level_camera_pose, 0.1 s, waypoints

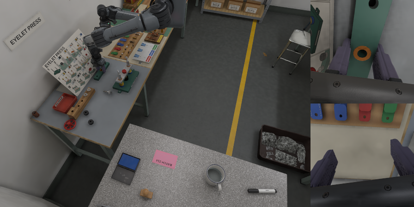R -423 984 1368, 0 100 0, -12 0 -99, 94. L -468 1102 1080, -1 100 0, 94 0 -34, 40. Base. Camera 1919, -3 83 56, 100 4 0
R394746592500600500488500401094 L383776520499600500594500466040 B500500500

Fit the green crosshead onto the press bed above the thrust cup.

L387765518500600500594500466031
